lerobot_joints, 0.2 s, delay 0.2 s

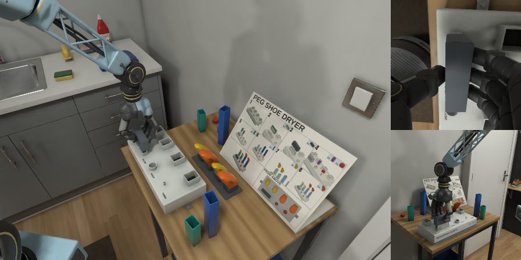R joints -16 30 -32 115 27 43 17, 634 -94 132, -1 5 -100, 64 -77 -4, 24, tips 0 -23 174, 30 24 178, 0 24 178, -30 24 177. Torso joints 479. Base. Camera -33 -449 753, 75 15 -64, 17 -99 -3
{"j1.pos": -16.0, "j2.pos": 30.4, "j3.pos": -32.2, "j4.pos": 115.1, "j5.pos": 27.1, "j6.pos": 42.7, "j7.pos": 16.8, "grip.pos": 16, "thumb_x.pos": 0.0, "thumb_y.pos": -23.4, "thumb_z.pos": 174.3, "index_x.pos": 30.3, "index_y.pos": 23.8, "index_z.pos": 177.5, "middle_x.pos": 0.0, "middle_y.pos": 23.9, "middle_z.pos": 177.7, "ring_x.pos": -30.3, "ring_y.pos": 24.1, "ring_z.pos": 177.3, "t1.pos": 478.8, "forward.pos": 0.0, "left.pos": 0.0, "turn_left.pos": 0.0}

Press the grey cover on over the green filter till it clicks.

{"j1.pos": -15.6, "j2.pos": 31.6, "j3.pos": -31.5, "j4.pos": 115.7, "j5.pos": 28.6, "j6.pos": 41.1, "j7.pos": 15.6, "grip.pos": 6, "thumb_x.pos": 0.0, "thumb_y.pos": 12.7, "thumb_z.pos": 155.2, "index_x.pos": 30.3, "index_y.pos": 0.9, "index_z.pos": 168.6, "middle_x.pos": 0.0, "middle_y.pos": 0.0, "middle_z.pos": 168.7, "ring_x.pos": -30.3, "ring_y.pos": 1.2, "ring_z.pos": 168.4, "t1.pos": 478.9, "forward.pos": 0.0, "left.pos": 0.1, "turn_left.pos": 0.0}
